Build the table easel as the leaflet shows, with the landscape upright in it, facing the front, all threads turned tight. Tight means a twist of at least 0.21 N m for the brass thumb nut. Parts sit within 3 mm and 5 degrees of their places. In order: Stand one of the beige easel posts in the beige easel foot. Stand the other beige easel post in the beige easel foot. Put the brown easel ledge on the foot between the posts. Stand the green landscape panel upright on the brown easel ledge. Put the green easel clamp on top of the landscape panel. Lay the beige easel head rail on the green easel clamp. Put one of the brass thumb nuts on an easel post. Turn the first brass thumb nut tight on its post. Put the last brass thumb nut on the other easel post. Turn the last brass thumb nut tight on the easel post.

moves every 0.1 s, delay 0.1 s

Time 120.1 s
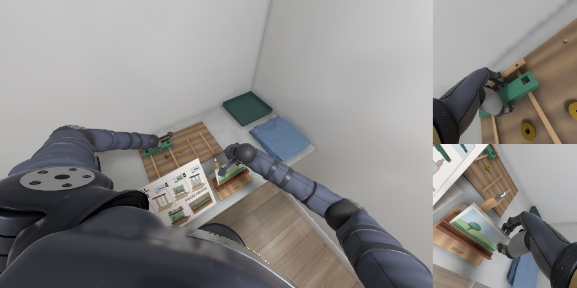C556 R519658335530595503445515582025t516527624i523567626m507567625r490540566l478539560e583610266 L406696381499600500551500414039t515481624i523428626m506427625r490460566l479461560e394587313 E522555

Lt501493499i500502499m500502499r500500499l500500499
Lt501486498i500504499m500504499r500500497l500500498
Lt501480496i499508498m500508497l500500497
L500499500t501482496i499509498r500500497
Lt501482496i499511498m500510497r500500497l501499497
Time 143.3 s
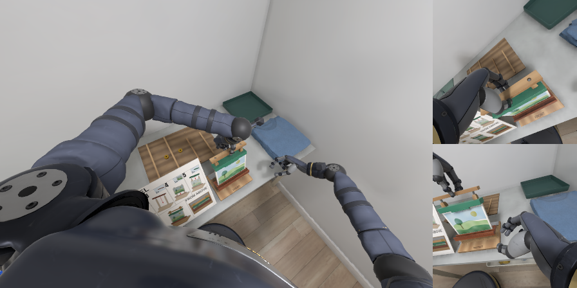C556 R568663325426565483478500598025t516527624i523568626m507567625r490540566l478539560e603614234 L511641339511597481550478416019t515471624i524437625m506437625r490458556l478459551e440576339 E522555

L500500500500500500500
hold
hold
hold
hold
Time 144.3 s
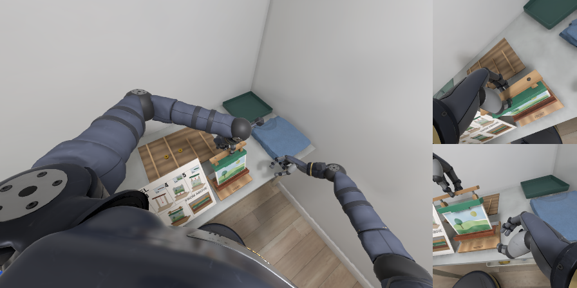C556 R568663325426565483478500598025t516527624i523568626m507567625r490540566l478539560e603614234 L511641339511597481550478416019t515471624i524437625m506437625r490458556l478459551e440576338 E522555

hold
L499502500t501485496i499508498r500499499
L500503499
L500504499
L500505499
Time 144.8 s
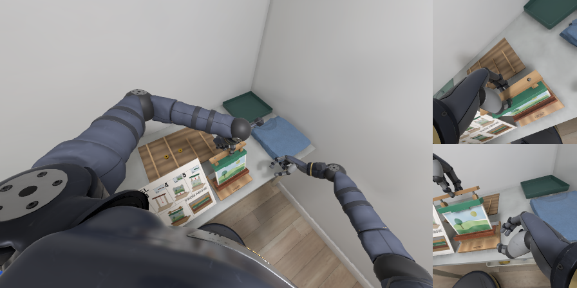C556 R568663325426565483478500598025t516527624i523568626m507567625r490540566l478539560e603614234 L511641339511597481550478416019t515471624i524437625m506437625r490457556l478458550e439576338 E522555

L500500500
hold
hold
hold
hold
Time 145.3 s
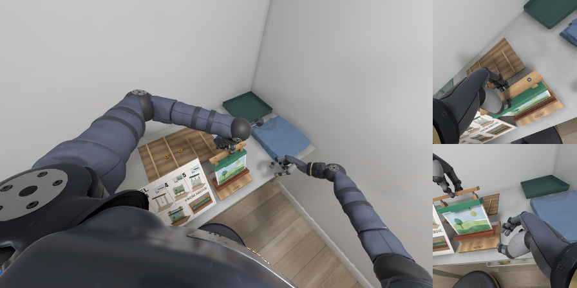C556 R568663325426564483478500598025t516527624i523568626m507567625r490540566l478539560e603614234 L511641339511597481550478416019t515471624i524437625m506437625r490457556l478459550e439576338 E522555

hold
hold
L499500500
L500502500
L500503500
L500503499
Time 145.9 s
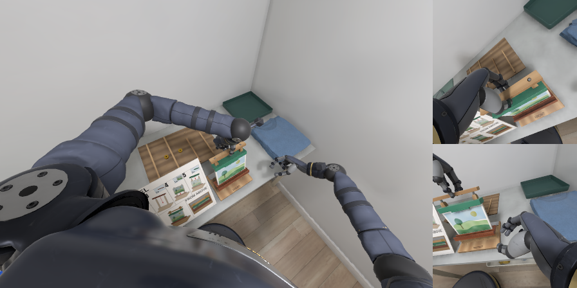C556 R568663325426565483478500598025t516527624i523568626m507567625r490540566l478539560e603614234 L511641339511597481550478416019t515471624i524437625m506437625r490457556l478458550e439576338 E522555

L500503499
L501503499
L501503498
L501503498
hold
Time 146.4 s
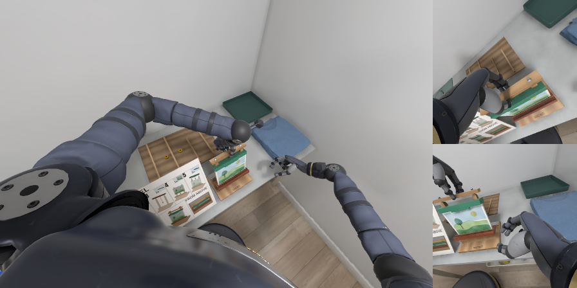C556 R568663325426565483478500598025t516527624i523568626m507567625r490540566l478539560e603614234 L511643338511597481550478416019t515471624i524437625m506437625r490457556l478458550e440577338 E522555

hold
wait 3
Lt501492498i499504499m500504499
Lt501500500i500501500m500501500
Lt500502500i500499500m500499500
Lt500502500i500497500m500497500
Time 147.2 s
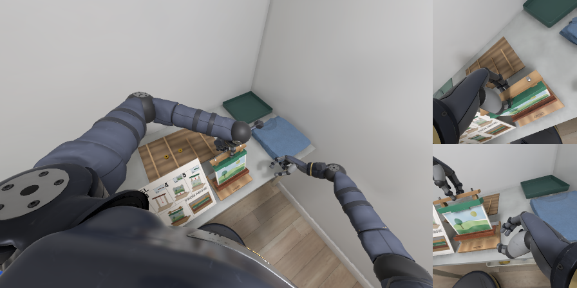C556 R568663325426565483478500598025t516527624i523568626m507567625r490540566l478539560e603614234 L511644338511597481550478416021t515473624i524436626m506437626r490457556l478458550e440578338 E522555

Lt500503500i500496500m500496500
Lt500507500i500492500m500492500r500501502l500501501
Lt500505500i500493500m500493500r500503503l500501503
Lr500502506l501502506
Lr500501504l500500504
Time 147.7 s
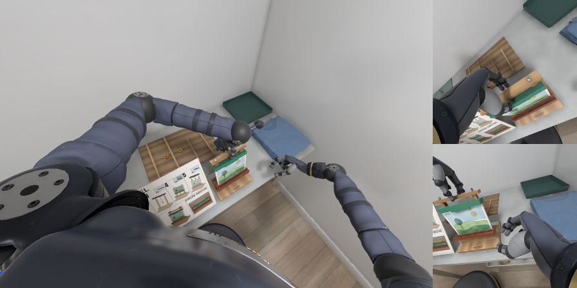C556 R568663325426565483478500598025t516527624i523568626m507567625r490540566l478539560e603614234 L511644338511597481550478416036t515479624i524428626m506428626r490459558l478460553e440578338 E522555

Ll500500502
Lr500500502l500500502
hold
Lr500500502
Lr500500502l501500502
Lr500500502
L499499500r500500502
L499495501l500501501
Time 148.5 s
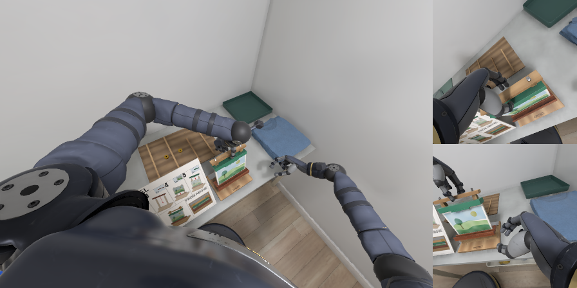C556 R568663325426565483478500598025t516527624i523568626m507567625r490540566l478539560e603614234 L511644338511597481550478416037t515479624i524427626m506427626r490460565l479460559e440578338 E522555

L496488503t500501500i500499500m500499500
L490481507
L480479512502499500500m500499500
L468482515503498500500
L458490517503498500500e459487494
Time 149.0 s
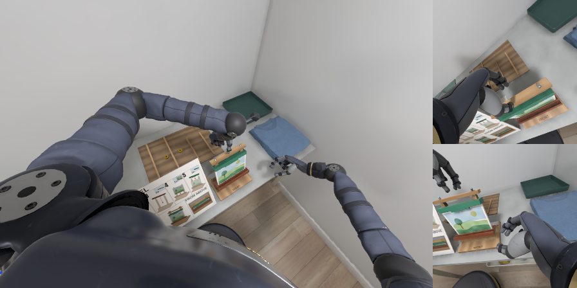C556 R568663325425564483478500598025t516527624i523568626m507567625r490540566l478539560e603614234 L505636342512598483551479416039t515480624i524426626m506426626r490460566l478461560e434574338 E522555

L453499518503498500500e455488490
L450508517503499501500e455492486
L450514516503499502500e457496483
L451518514503499502500e461498481
L452521513503500502500e465498480
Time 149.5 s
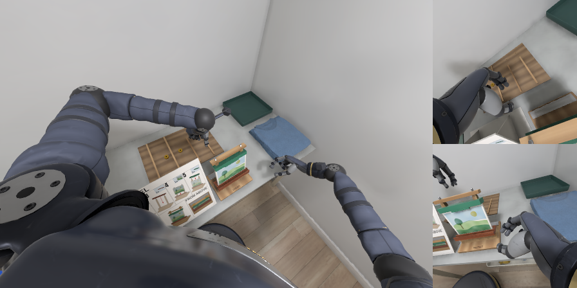C556 R568663325426565483478500598025t516527624i523568626m507567625r490540566l478539560e603614234 L479638351511599488553485417039t515480624i524426626m506426626r490460566l478461560e411569333 E522555

L453524512502500502500
L454526512502500502500
L454528511503500502500
L455529510503501502500
L456530509503501502500
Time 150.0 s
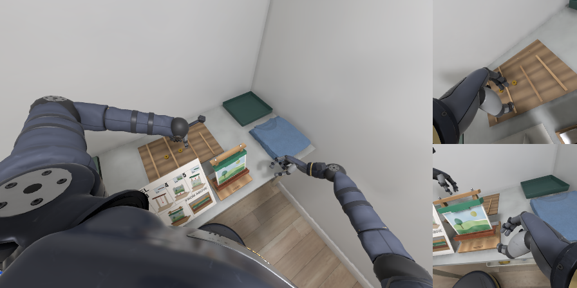C556 R568663325426565483478500598025t516527624i523568626m507567625r490540566l478539560e603614234 L454652358507599493554490416039t515480624i524426626m506426626r490460566l478461560e394569322 E522555

L457532509503501502500
L459534509503500502500e492503491
L460535508503500503500e495503494
L462536507503501503500e498506496
L464539505502501502500
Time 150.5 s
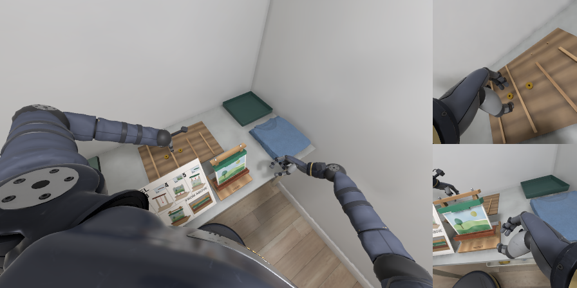C556 R568663325426565483478500598025t516527624i523568626m507567625r490540566l478539560e603614234 L431671364503600497553497415039t515480624i524426626m506426626r490460566l478461560e388570315 E522555

L471537504502501502500
L479534503502501501500
L488526502502501501500
L495516500
L499507500
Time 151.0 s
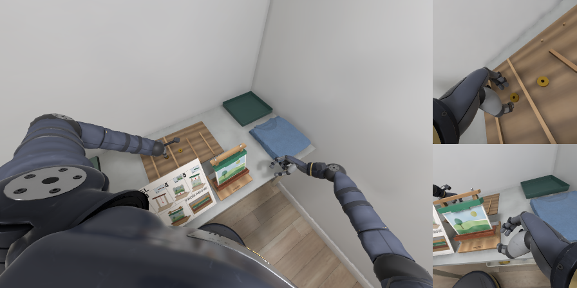C556 R568663325426565483478500598025t516527624i523568626m507567625r490540566l478539560e603614234 L419688365500600500551500414039t515480624i524426626m506426626r490460566l478461560e390577315 E522555

L500502500
hold
hold
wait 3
L500503500
L501506500
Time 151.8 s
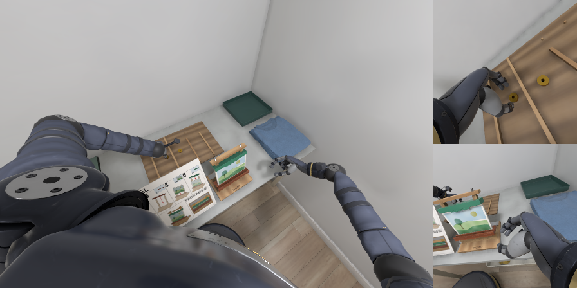C556 R568663325426565483478500598025t516527624i523568626m507567625r490540566l478539560e603614234 L419689365500600501551501414039t515480624i524426626m506426626r490460566l478461560e391579315 E522555

L501510499
L500514499499500500500
L500515499
L501514500t500496500i500505500m500505500
L500510500t500489500i500512500m500512500
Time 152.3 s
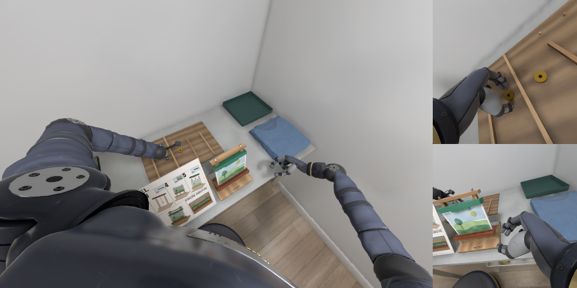C556 R568663325426565483478500598025t516527624i523568626m507567625r490540566l478539560e603614234 L419696365500600500551500414039t515480624i524426626m506426626r490460566l478461560e393582316 E522555

L500506500t500489500e505503503
Lt500496499i500502499m500502499
L501501500t501492498i499503499m500503498r500500498l501499498
Lt501486496i499505498m500506497r500500497
Lt501488497r500500497l501500497
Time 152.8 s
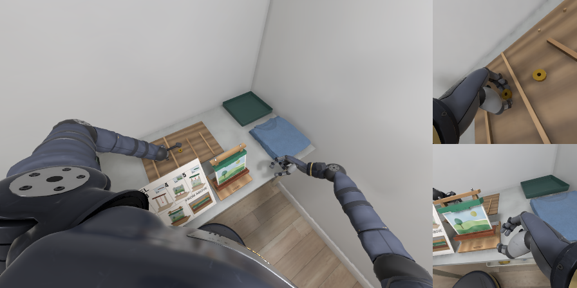C556 R568663325426565483478500598025t516527624i523568626m507567625r490540566l478539560e603614234 L419698365500600500551500414021t515471624i524435625m506435625r490460565l479461559e395584317 E522555

Lt501488497i499506498m500507497r500500497l501500497
Lr500500497
Lm499507498r500500497l500500498
Lr500500497l500500498
hold
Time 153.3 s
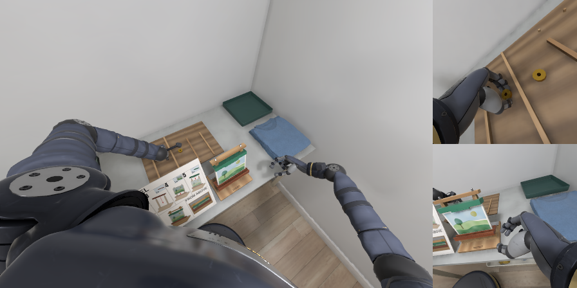C556 R568663325426565483478500598025t516527624i523568626m507567625r490540566l478539560e603614234 L419698365500600500551500414020t515471624i523436625m506435625r490460560l479461555e395584316 E522555

Lr500499498l500499498
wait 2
L500497499r500499498l500499499
L500492499
L501483500
L503475500t500488497r499498499l500499499
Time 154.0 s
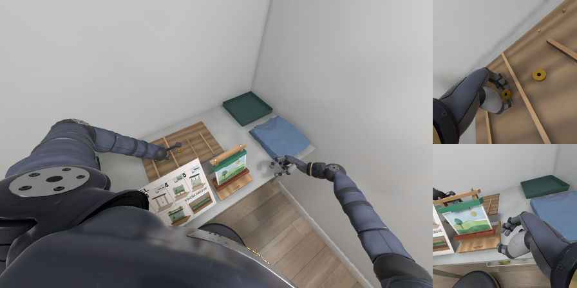C556 R568663325426565483478500598025t516527624i523568626m507567625r490540566l478539560e603614234 L420697365500600500551500414020t515471624i523436625m506435625r490459557l478459552e395583316 E522555

L511468500
L518463500
L527462499e496484503
L534463497e501487506
L538465497499501499500e504491507
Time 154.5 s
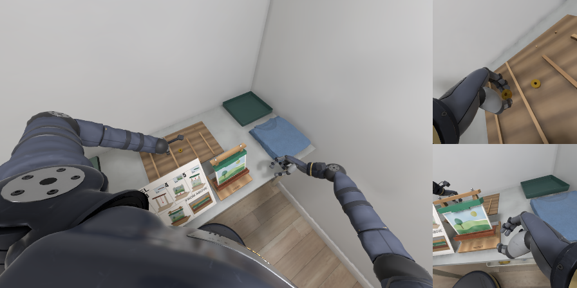C556 R568663325426565483478500598025t516527624i523568626m507567625r490540566l478539560e603614234 L427680365500600500551500414020t515471624i523436625m506435625r490457556l478458551e390575316 E522555

L540467496499502499500e506494508
L542469495499502499500e510496511
L543470495499502499500
L545472495499501498500
L545473495499501498500
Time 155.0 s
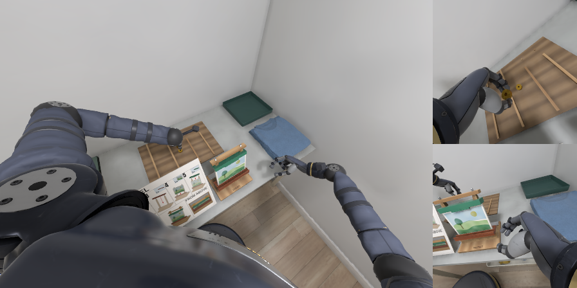C556 R568663325426565483478500598025t516527624i523568626m507567625r490540566l478539560e603614234 L449662362502600499548498413020t515471624i523436625m506435625r490457556l478458551e394572321 E522555

L545474494499501498500
L545475494498502498500e526499518
L546476494e529499519
L547476494498501498500e533498519
L547477494498500498500
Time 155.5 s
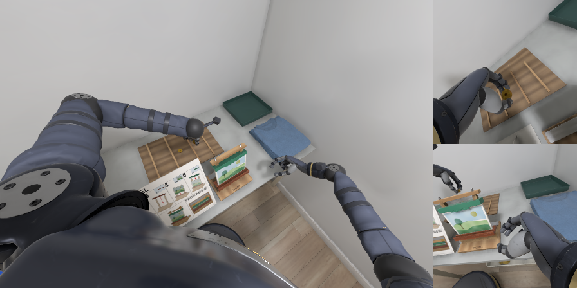C556 R568663325426565483478500598025t516527624i523568626m507567625r490540566l478539560e603614234 L473648359505600497546495412020t515471624i523436625m506435625r490457556l478458551e407572329 E522555

L547478494498500498500
L548480493497500498500
L548481492497500498500e541498513
L548481492496499498500e542496511
L548483493496498498500e543498508
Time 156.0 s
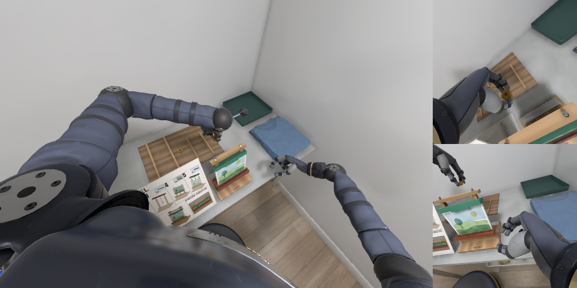C556 R568663325426565483478500598025t516527624i523568626m507567625r490540566l478539560e603614234 L499636355509599492546489412020t515471624i523436625m506435625r490457556l478458551e427572338 E522555

L546488492495497498500t499487496i500505499e543500505
L542493492494496498500
L531501493494496499500
L520508494496497499500
L510509496
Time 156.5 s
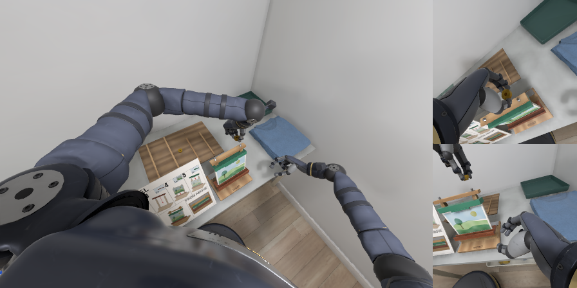C556 R568663325426564483478500598025t516527624i523568626m507567625r490540566l478539560e603614234 L522632350512598483551479416019t514470624i524437625m506435625r490457556l478458551e449573340 E522555

L503507498
L500505499500500500500
Lt502488497i499504499
hold
hold
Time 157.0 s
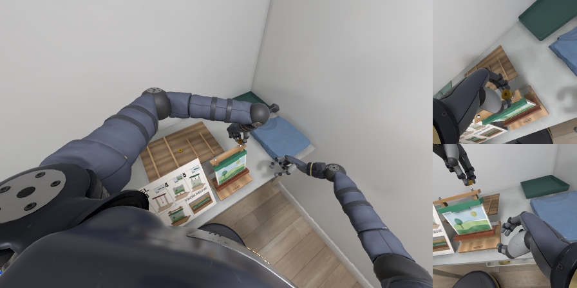C556 R568663325426565483478500598025t516527624i523568626m507567625r490540566l478539560e603614234 L525635349513597481552478417019t514470624i524437625m506435625r490457556l478458551e452575339 E522555

L499499500
hold
hold
hold
L500500499
L501501499
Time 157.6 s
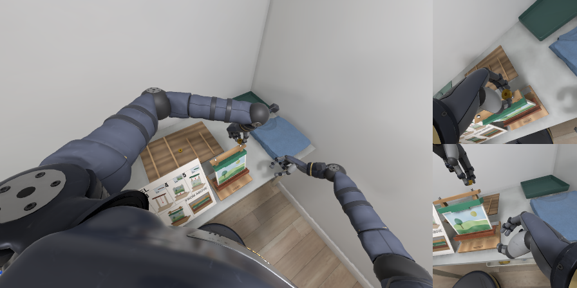C556 R568663325426565483478500598025t516527624i523568626m507567625r490540566l478539560e603614234 L525635349513597481552478417019t515470624i524436625m506435625r490457556l478458551e452575339 E522555

L501503498
L500503498
L500503499
L500502500
hold
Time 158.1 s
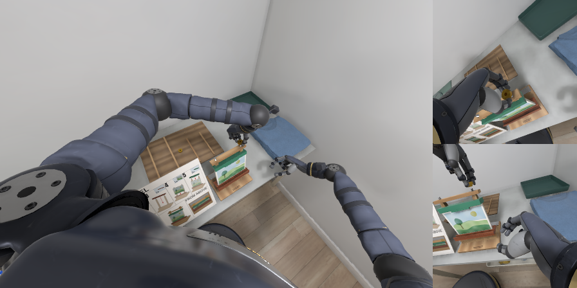C556 R568663325426565483478500598025t516527624i523568626m507567625r490540566l478539560e603614234 L525636348513597481552478417019t515470624i524436625m506435625r490457556l478458551e452576339 E522555

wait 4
L500500500
L500501499
L500503499
L501504499
L501504499
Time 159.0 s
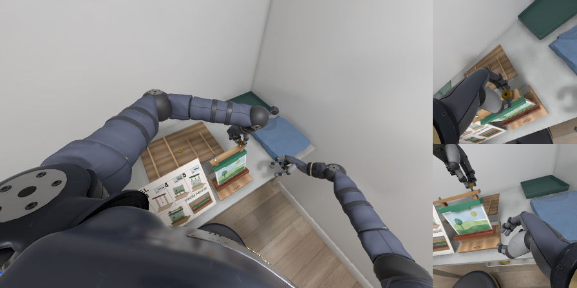C556 R568663325426565483478500598025t516527624i523568626m507567625r490540566l478539560e603614234 L525637348513597481552478417019t515470624i524436625m506435625r490457556l478458551e452576338 E522555

L500504498
L500503499
L500502499
L500502499
hold
hold
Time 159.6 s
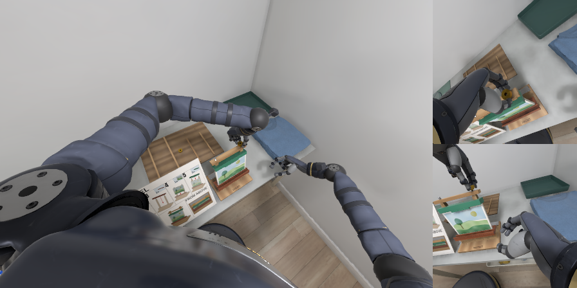C556 R568663325426565483478500598025t516527624i523568626m507567625r490540566l478539560e603614234 L525639348513597482552478417019t515470624i524436625m506435625r490457556l478458551e453577338 E522555

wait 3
L500501499500503500500
L500500500502508499500
L500500500504524496500e482492503
L499501500505539493500
L498501499505546492500
L498500499505548491500e458490499
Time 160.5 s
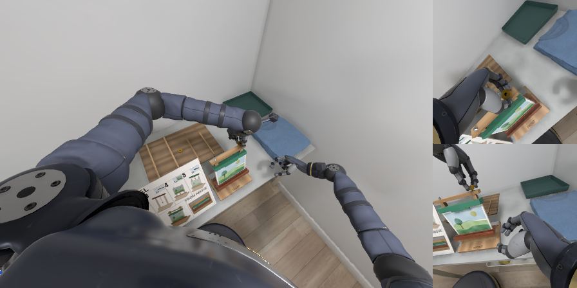C556 R568663325425564483478500598025t516527624i523568626m507567625r490540566l478539560e602614234 L525639348512598482520480404019t515470624i524436625m506435625r490457556l478458551e445575339 E522555

L499501500506549491500
L500501500506548491500t498488496i499505498m501507497
L500500500505547491500e469489495
L500501500505545491500t499490497i499504499m500506498e481479499
L500501501504531493500t500496499i500501500m499502499
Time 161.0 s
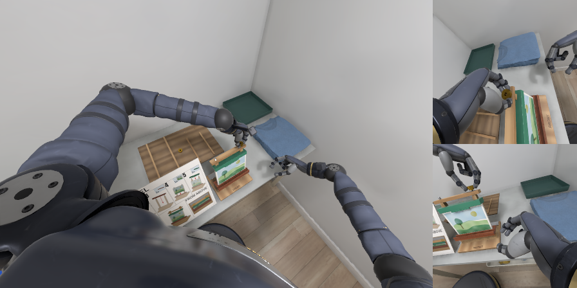C556 R568663325426565483478500598025t516527624i523568626m507567625r490540566l478539560e603614234 L525639347510598482436493424019t515470624i524436625m506435625r490457556l478458551e426569338 E522555

L500500501502513496500t501500500i500499500m499500500
L500501499498488502500t501502500i500498500m500498500e498518496
L500501500495466506500t500503500i500497500m500497500e505532495
L500500500494453508500t500503500i500496500m500497500
L501499501494448509500m500498500
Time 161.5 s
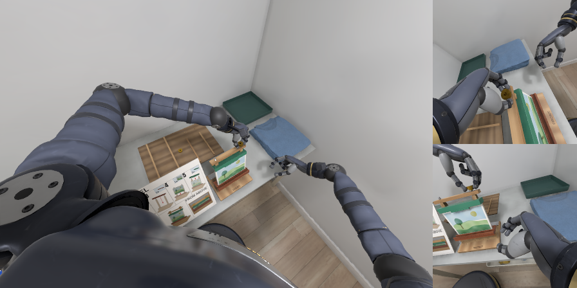C556 R568663325426565483478500598025t516527624i523568626m507567625r490540566l478539560e603614234 L525639347511598482432494427024t516472624i524434625m506432625r490457556l478458551e424571337 E522555

L502499501494446510500r500501501l500500501
L502499501494446511500t499500500i500500501m501501500r500503510l501503507e549511503
L502499500494446511500t499497501i500504501m501505500l501503509
L501499500495447510500e549509498
L500499500496460508500t500496500i500505499m500504500
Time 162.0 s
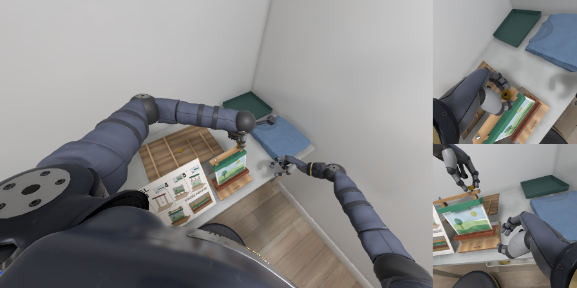C556 R568663325426565483478500598025t516527624i523568626m507567625r490540566l478539560e603614234 L525639348512598481523479405027t515474624i524432626m506432625r490460564l479461557e444580337 E522555

L500498500498479505500t501497499m500501499
L499499500501507499500t501492498i499504499m499504498r500499498l500500498
L499499500504534494500t501487496i499505498m499507497r500500497l501500497
L498499500506548491500i499506498e458487504
L498499500506552490500i499507498m500507497r500500497l501499497
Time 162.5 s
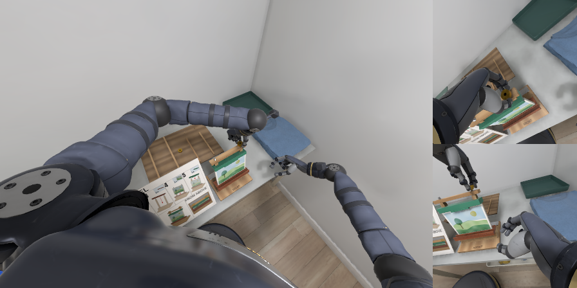C556 R567663325425564483478500598025t516527624i523568626m507567625r490540566l478539560e602614234 L525638348512598482537479409020t516470624i523437625m506435625r490459564l479461558e448580337 E522555

L499498500506553490500r500500497
L499498500507553490500t499488497m500507498l500500498e456488496
L499498500507551490500r500499497l500500498
L499499500506547491500e474482498
L499499501504539492500t499493498i500503499m500504498r500500499
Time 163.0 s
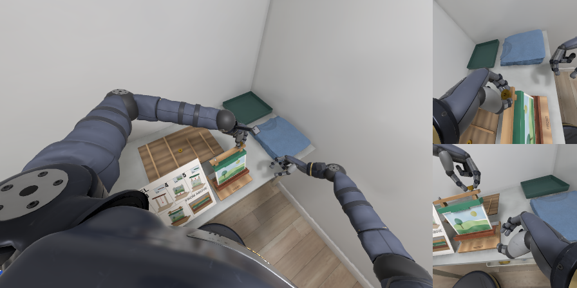C556 R568663325426564483478500598025t516527624i523568626m507567625r490540566l478539560e603614234 L525639347511598482443491418019t516470624i523437625m506435625r490460560l479460554e426574337 E522555

L500498502503524494500t500499500i500501500m500501500r500501501l500500501
L500499502501504498500t500501500i500499500m500499500
L500499500497480503500t500502500i500497500m500497500r500500501
L500499500495463507500t500503500i500496500m500496500
L501499500495453509500
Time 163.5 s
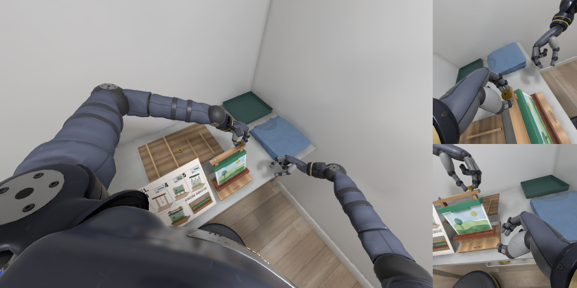C556 R568663325426565483478500598025t516527624i523568626m507567625r490540566l478539560e603614234 L525638347511598482424497435023t516472624i523436625m506434625r490460560l478460555e422571336 E522555

L502500500494449509500
L502500500494447509500t500501500i500499500r500500502l501500501e543510505
L501500500494447510500t499501500i500498500l501501502
L501500500494447511500m500499500r500501503l501501503
L500500499494450511500t499501500i500498500r500500502e547510497
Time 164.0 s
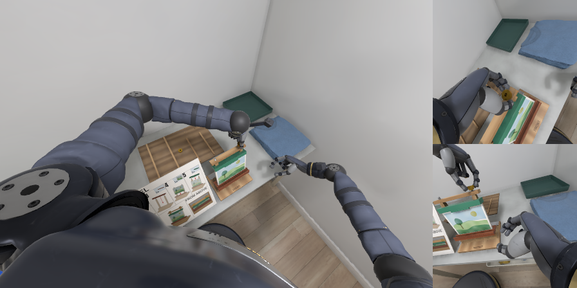C556 R568663325426565483478500598025t516527624i523568626m507567625r490540566l478539560e603614234 L525638348513598482508481402029t516475624i523432625m506431625r490460562l479460556e440578338 E522555

L500500499496465508500r500500502l500500502
L500500499498482504500r500500502
L500501499499493502500t500501500r500500502l500500502
hold
hold
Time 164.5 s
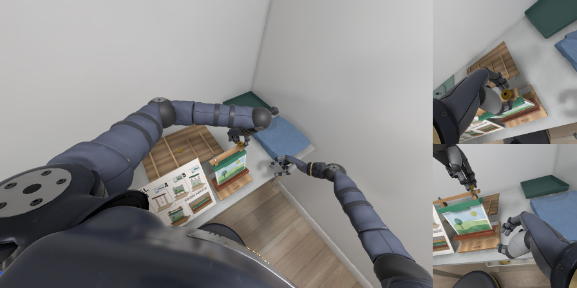C556 R568663325426565483478500598025t516527624i523568626m507567625r490540566l478539560e603614234 L525638348512598483559479422031t515476624i524430625m506430625r490460565l479461559e454581336 E522555

L500499500
hold
hold
hold
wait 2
L499501500500503499500t500495500i500504500m500505500
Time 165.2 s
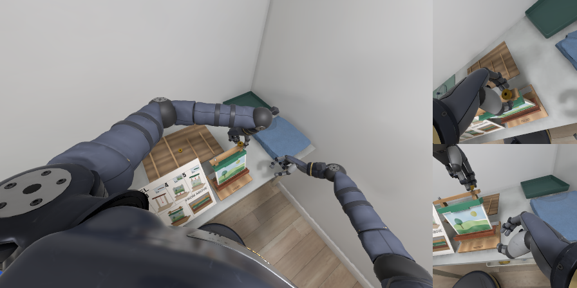C556 R568663325426565483478500598025t516527624i523568626m507567625r490540566l478539560e603614234 L525638348511598483559479422031t515476624i524430625m506430625r490460566l479461560e455581336 E522555

L499501500500505499500
L499500500500506499500t500495500i500504500m500505500
L500499500501508498500t500499500m500501500
L500500500503523496500t500495499m500503499l500500499
L499500500505540493500t500490497i500503499m500505498r500500497l500500497e465489504
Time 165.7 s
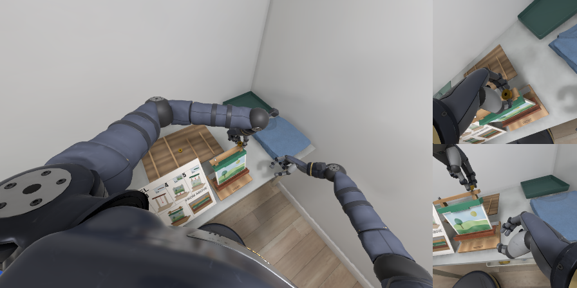C556 R568663325426565483478500598025t516527624i523568626m507567625r490540566l478539560e603614234 L525638348512598482548479415023t516472625i524434625m506434626r490460566l479461560e452581337 E522555

L498500499506548491500t500486496i499505499m500507497l501500497
L498500499506550490500r500500497
L499500500506550490500i499506498m500508497r500500497l501499497e456489497
L499500501506549491500
L499499500505547491500r500500497l500500498
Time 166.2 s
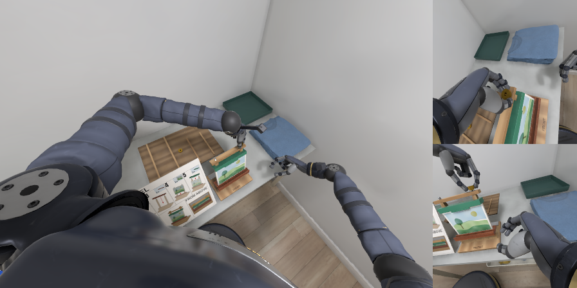C556 R568663325426565483478500598025t516527624i523568626m507567625r490540566l478539560e603614234 L525639348511598482460488409020t516470624i523436625m506435625r490460561l479461555e432576337 E522555

L499499500505545491500t499488497i500504499m500507498l500500498e478482498
L499499501504533493500t500495499i500502500m500503499r500500499l500500499
L500499502502517496500t500501500i500499500m500499500r500500501l500500501
L501500500499493501500t500502500i500498500m500498500e500510498
L501500500496469505500t499503500i500497500m500497500e505529494
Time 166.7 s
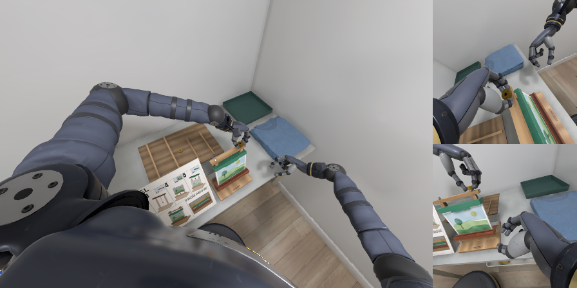C556 R568663325426565483478500598025t516527624i523568626m507567625r490540566l478539560e603614234 L525639348511598482417499444023t517472624i524435625m506434625r490460560l479461554e422569337 E522555

L500500500495455508500i500497500m500497500r500500501
L500499501494448509500t500502500i500499500m500497500
L501499501494445510500t500502500i500499500r500500502l500500502
L502500500494445510500t499502500e549509505
L502500500494445511500t499495500i500503501m500505500r500499505l500500504e552504504
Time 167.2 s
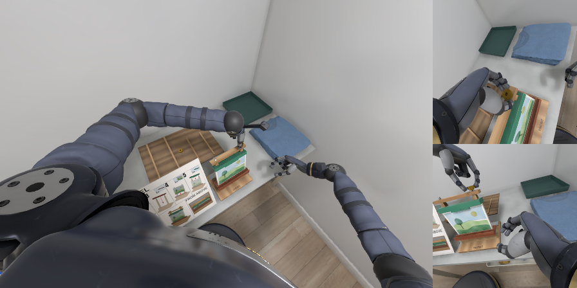C556 R568663325426565483478500598025t516527624i523568626m507567625r490540566l478539560e603614234 L525639348512598482491483402029t516475624i524432625m506430625r490460562l479461556e433581336 E522555

L501499500494445511500t499495500
L500500499494454509500t500495500i500504500m500505500e543502498
L500500499496472506500t500497499i500501499m500501499e526493501
L500499500500498501500t501492498i499504499m500503499r500500498l501500498
L499500500504528496500t502487496i499506498m500505497r500500497e479490505
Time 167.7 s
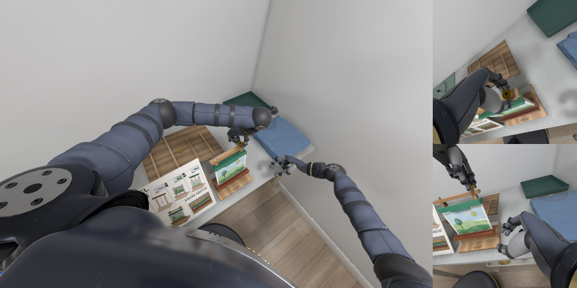C556 R568663325425564483478500598025t516527624i523568626m507567625r490540566l478539560e603614234 L525638348512598482561478424022t514472624i524434625m506434625r490459566l478461559e454582336 E522555

L498500500506547492500l501500497
L498500500506554490500t501487497i499508498m500506498r499500497
L499499500506555490500r499500497l500500498
L499499500507555490500t500488497r500500497l500500498
L500499499507553490500r500500497l500500498
